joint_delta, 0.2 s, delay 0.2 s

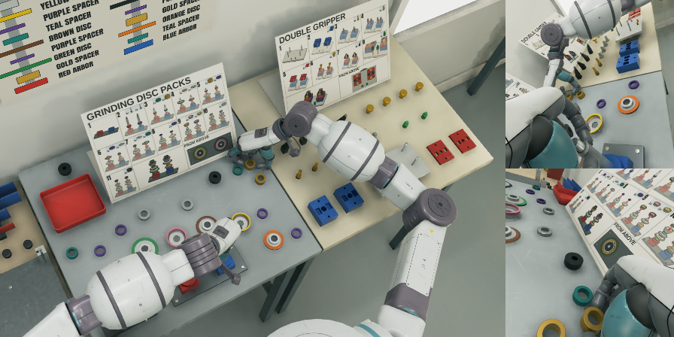R joints 110 58 -68 89 104 -66 -21, 802 -289 -1, -14 11 -98, 64 77 0, 20, tips 24 30 133, 26 86 135, 8 54 92. L joints 139 41 -89 130 80 -60 41, 563 -56 114, 2 -2 -100, -57 82 -3, 5, tips 27 -39 133, 30 -74 135, 9 -56 79. Torso joints 281. Base. Camera 86 334 1676, 36 -33 -87, -50 -86 11

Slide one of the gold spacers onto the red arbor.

R499499500499501499497493t500503500i500492500m500500500 L503500502501499497501504t500503500i501497500m500500500 B500500500
